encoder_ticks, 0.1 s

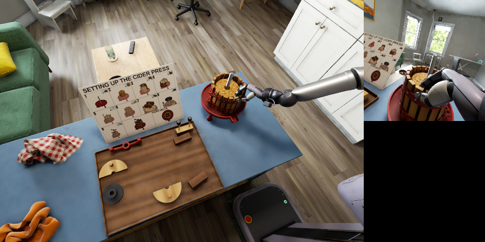R joints 110 13 52 94 16 31 -26, 581 148 189, 20 63 -75, 96 1 27, 4, tips 13 29 104, 17 47 105, 4 45 105, -10 46 101. Torso joints 730. Base. Camera 208 562 850, 46 -18 -87, -36 -93 0
3295,2191,2641,3119,2229,2399,1747,4,13,29,104,17,47,105,4,45,105,-10,46,101,730,0,0,2048

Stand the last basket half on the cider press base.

3293,2190,2640,3110,2229,2392,1746,0,17,55,92,17,29,95,4,40,102,-10,42,99,730,0,0,2048
